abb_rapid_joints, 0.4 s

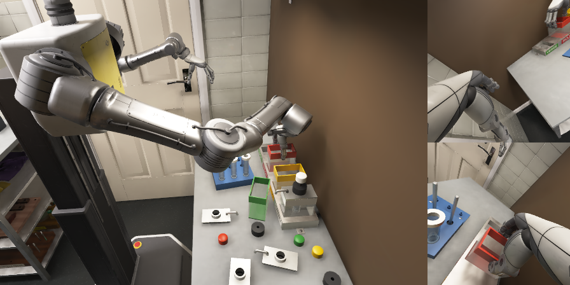R joints 61 15 -62 63 86 -56 -46, 679 74 966, 1 0 -100, -2 100 0, 53, tips 13 15 134, 25 84 136, 7 84 135, -11 84 131. L joints -30 50 29 131 56 -71 8, 368 566 1086, 0 0 -100, -100 0 0, 104, tips 9 10 133, 25 -112 135, 7 -113 135, -11 -113 131. Torso joints 921. Base. Camera 431 -769 1615, -1 82 -57, 100 -3 -7
T_ROB_R: MoveAbsJ [60.9,15.5,-61.7,62.7,86.0,-56.0,-46.0], vmax, fine, tool0;
T_ROB_R: g_MoveTo 52.7;
T_ROB_R: Set_thumb [12.7,14.9,134.1];
T_ROB_R: Set_index [25.1,83.7,135.6];
T_ROB_R: Set_middle [6.5,83.9,135.3];
T_ROB_R: Set_ring [-11.1,84.0,131.4];
T_ROB_L: MoveAbsJ [-29.5,49.8,29.1,130.7,56.2,-70.7,8.2], vmax, fine, tool0;
T_ROB_L: g_MoveTo 103.7;
T_ROB_L: Set_thumb [8.8,9.9,133.1];
T_ROB_L: Set_index [24.9,-112.5,134.8];
T_ROB_L: Set_middle [6.5,-112.6,135.3];
T_ROB_L: Set_ring [-11.3,-113.2,131.3];
Set_torso [921.2];
Set_base [0.0,0.0,0.0];

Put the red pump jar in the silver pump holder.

T_ROB_R: MoveAbsJ [60.3,14.5,-62.3,61.3,85.0,-55.1,-46.7], vmax, fine, tool0;
T_ROB_R: g_MoveTo 37.9;
T_ROB_R: Set_thumb [11.7,37.9,130.1];
T_ROB_R: Set_index [23.8,71.6,133.3];
T_ROB_R: Set_middle [6.7,75.4,133.3];
T_ROB_R: Set_ring [-11.1,80.3,130.6];
Set_base [0.0,-0.1,0.0];
